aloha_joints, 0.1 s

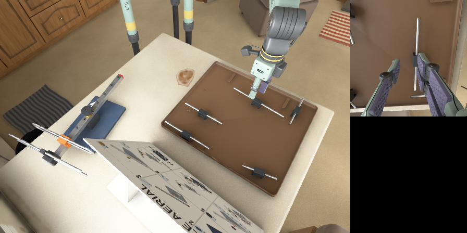R joints -79 93 85 107 85 94 118, 661 204 99, 0 -1 -100, -55 83 -1, 32. Torso joints 617. Base. Camera 1043 -150 671, -53 10 -84, 26 97 -4
[-1.379, 1.627, 1.483, 1.873, 1.485, 1.634, 2.060, 0.26, 0.617, 0.000, 0.000, 0.000]

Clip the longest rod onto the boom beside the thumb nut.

[-1.399, 1.611, 1.510, 1.844, 1.517, 1.618, 2.120, 0.26, 0.617, 0.000, 0.000, 0.000]
